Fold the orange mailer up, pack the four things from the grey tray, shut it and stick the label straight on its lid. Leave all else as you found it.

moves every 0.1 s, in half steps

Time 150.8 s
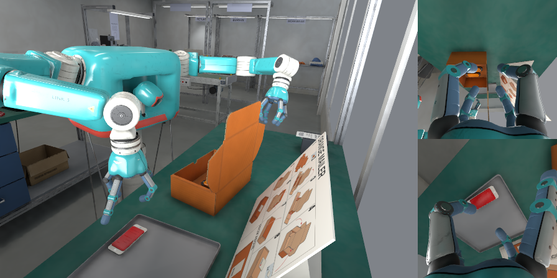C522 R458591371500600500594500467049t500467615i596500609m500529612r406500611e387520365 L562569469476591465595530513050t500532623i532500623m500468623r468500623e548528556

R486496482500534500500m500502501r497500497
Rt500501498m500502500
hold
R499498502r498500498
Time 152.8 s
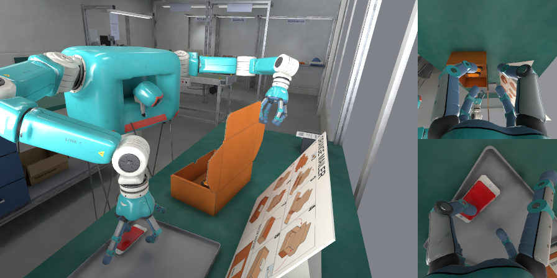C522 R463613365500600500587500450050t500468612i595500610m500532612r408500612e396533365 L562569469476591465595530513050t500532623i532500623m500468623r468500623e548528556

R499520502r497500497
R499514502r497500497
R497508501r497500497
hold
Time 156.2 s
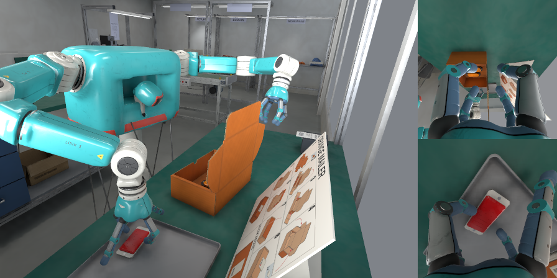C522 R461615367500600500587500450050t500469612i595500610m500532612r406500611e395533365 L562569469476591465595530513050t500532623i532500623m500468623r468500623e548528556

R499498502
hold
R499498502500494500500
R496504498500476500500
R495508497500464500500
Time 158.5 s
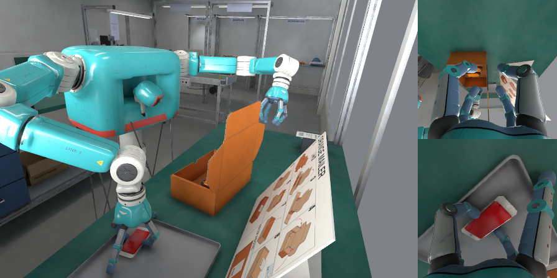C522 R461619367500600499595500467037t500475611i593500611m500525611r407500612e395535365 L562569469476591465595530513050t500532623i532500623m500468623r468500623e548528556

Rr504500503
Ri496500503r504500503
Ri495500504m500493497r505500504
R499496502i494500504r506500504
R498488499
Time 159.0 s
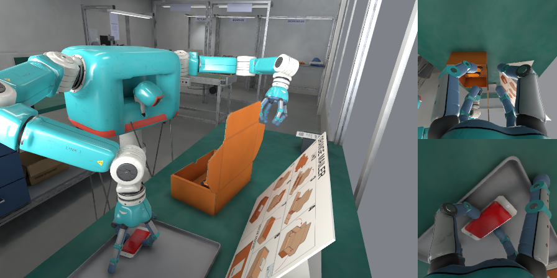C522 R461619367500600499595500467037t500475611i589500615m500525611r412500615e395535365 L562569469476591465595530513050t500532623i532500623m500468623r468500623e548528556

R498480499
R498470499i495500503m500494498r504500502
R499456502500502500500i495500503r503500502
R499440502i495500503r503500502
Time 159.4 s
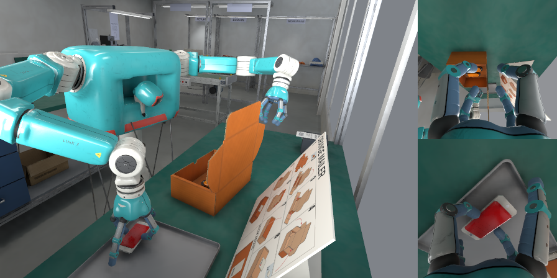C522 R461613367500600499594500467037t500475611i583500618m500525611r417500619e393532365 L562569469476591465595530513050t500532623i532500623m500468623r468500623e548528556

R500422504500504500500r503500501
R503406512502506501500i497500501r501500500
R511404532500506500500r501500500
R528436567500508500500i498500501m500493497r503500501e527472504
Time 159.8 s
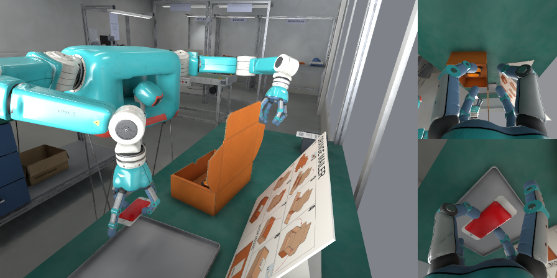C522 R462595371500600500593500463037t500475611i579500620m500525611r420500620e392524365 L562569469476591465595530513050t500532623i532500623m500468623r468500623e548528556

R546470593500510500500i498500501
R560490602502510501500i497500501r503500502
R569496597502510501500t500505497r502500501
R575496594500510500500
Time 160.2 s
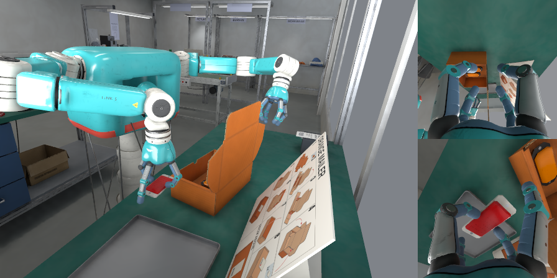C522 R475591391499600500590501456036t500476611i576500621m500525611r423500621e408524367 L562569469476591465595530513050t500532623i532500623m500468623r468500623e548528556

R578496593501508498500
R578496593501508498500e597508542
R576496592500510500500e597504551
R576498592500510500500e592506558
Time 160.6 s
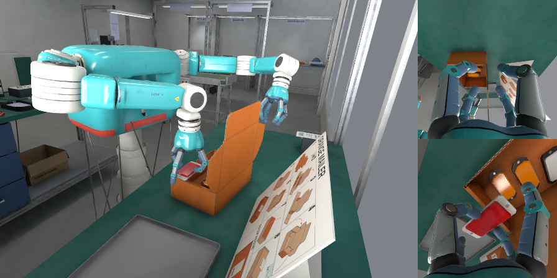C522 R492591412500600500587500450035t500476611i576500621m500525611r424500622e430526376 L562569469476591465595530513050t500532623i532500623m500468623r468500623e548527556

R574504591501510498500e587512564
R570518585501508498500
R559540571500506500500
R535566543500504500500
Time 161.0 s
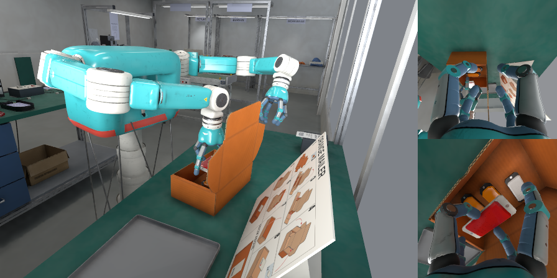C522 R508596430499600501583501445035t500476611i576500621m500525611r424500622e448531391 L562569469476591465595530513050t500532623i532500623m500468623r468500623e548528556

R512580517t500504498i500500501m500492496r501500500
R501570503
R498550499
R499534502
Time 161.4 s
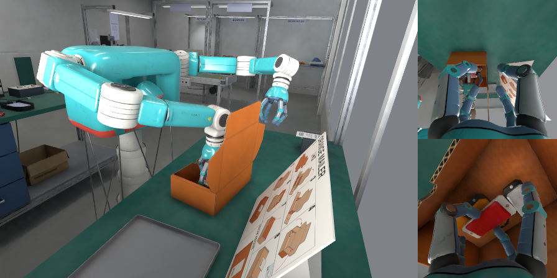C522 R510611432499600501583501444035t500476611i576500622m500525611r425500622e450540395 L562569469476591465595530513050t500532623i532500623m500468623r468500623e548528556

R499522502
hold
hold
hold
Rt500503499m500495498
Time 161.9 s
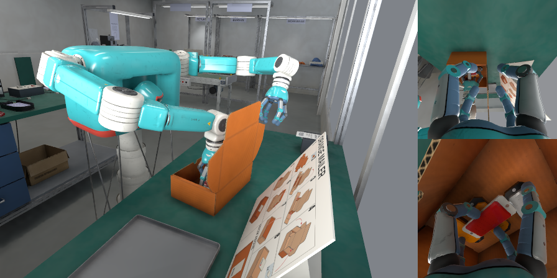C522 R510614432500600500583500444035t500476611i576500622m500525611r424500621e450542396 L562569469476591465595530513050t500532623i532500623m500468623r468500623e548528556

Rt500501500m500499500r500500501
Rt500499500m500501500r499500500
Rt500497500m500503500r501500500
Rt500496500m500504500r500500499
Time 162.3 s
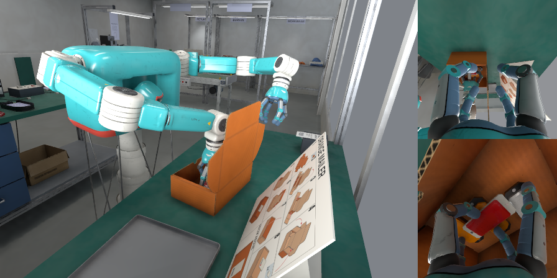C522 R510614432500600500583500444037t500475611i576500622m500525611r424500621e450542396 L562569469476591465595530513050t500532623i532500623m500468623r468500623e548528556

Rt500494500i503500499m500506500r498500499
Rt500494502i505500497m500506502r493500497
Ri514500491r486500493
Ri511500493r486500491
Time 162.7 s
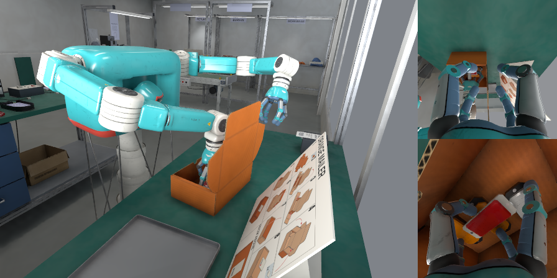C522 R510614432500600500583501444049t500469612i580500620m500531612r420500619e450542396 L562569469476591465595530513050t500532623i532500623m500468623r468500623e548528556

Ri511500492r483500488
Ri509500493r491500493
R497494501r496500497
R497486501
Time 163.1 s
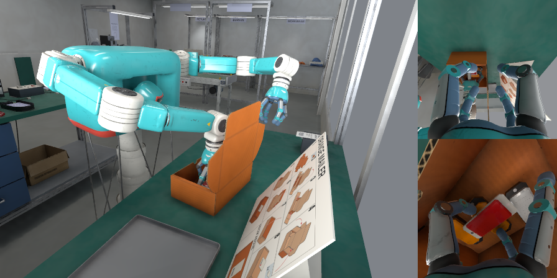C522 R509614432500600501583501444052t500468613i594500610m500533613r403500608e449542396 L562569469476591465595530513050t500532623i532500623m500468623r468500623e548528556

R497470501e502480496
R496454503i501500499r499500500e501470494
R494434504e500464491
R488418501500498500500e491454482
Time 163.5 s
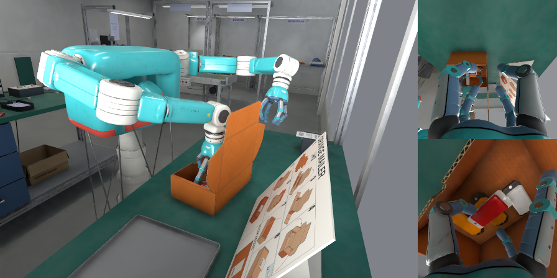C522 R509605432500600501583501444052t500468613i596500609m500533613r403500608e449536394 L562569469476591465595530513050t500532623i532500623m500468623r468500623e548528556

R477404489501486498500e479446470
R461406475503472495500e460448454
R445434458503456493500
R435464446506446492500
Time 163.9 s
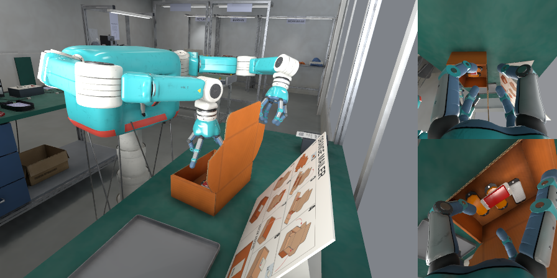C522 R503588428503600502590498457052t500468613i596500608m500533613r405500609e440526384 L562569469476591465595530513050t500532623i532500623m500468623r468500623e548528556

R434478444506442492500
R435480442506442492500
R435482442506442492500
R442484450503448493500
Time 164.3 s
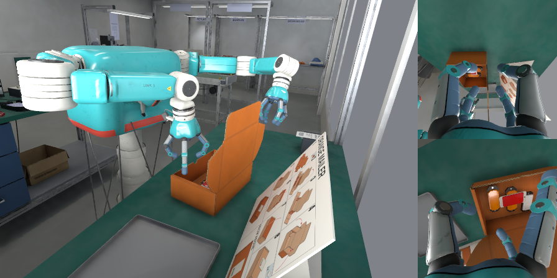C522 R487583414507599510600492505052t500468613i596500608m500533613r405500610e421525372 L562569469476591465595530513050t500532623i532500623m500468623r468500623e548528556

R466490473502470496500
hold
hold
hold
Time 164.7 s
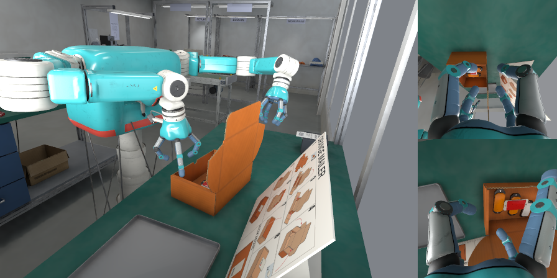C522 R483582410508599512598490518052t500468613i596500608m500533613r405500610e415525369 L562569469476591465595530513050t500532623i532500623m500468623r468500623e548528556

Rt500499501r499500499
Rt500493505i495500504m500507505r503500502
Rt500483509i488500509m500521510r511500508
Rt500469510i481500513m500533510r518500511
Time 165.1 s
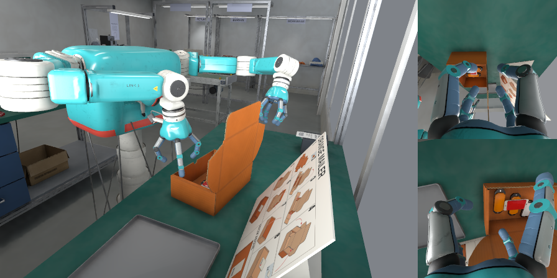C522 R483582410508599512598490518076t500456621i589500614m500545621r413500616e415525369 L562569469476591465595530513050t500532623i532500623m500468623r468500623e548528556

Rt500471506i481500511m500531505r517500509
Rt500480501m500521500r510500504
Rt500489498r504500500
hold
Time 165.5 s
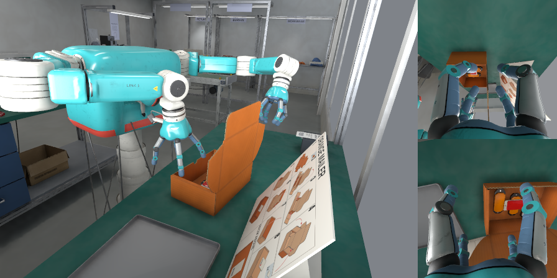C522 R483582410508599512598490518126t500430624i574500623m500572624r429500625e415525369 L562569469476591465595530513050t500532623i532500623m500468623r468500623e548528556

Rr498500498
R496496494499492497500t500506500i493500500m500494500r503500498
R488492474500472491500t500513500i487500500m500488500r511500499
R480488455501452485500t500512500i488500500
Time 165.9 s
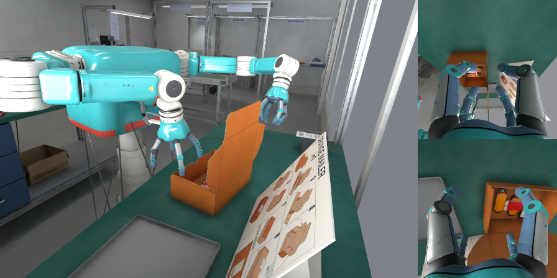C522 R482581406510599513594486532114t500437624i564500623m500564624r436500623e413525368 L563569469476591465595530513050t500532623i532500623m500468623r468500623e548528556

R477486447500444482500t500509500i489500500m500490500r511500500e439494484
R479486448500442482500t500506500i488500500m500490500r512500500e442494488
R480486448500442482500i488500500m500489500r512500500e447498490
R480488448500444482500t500504500i488500500m500490500r512500500
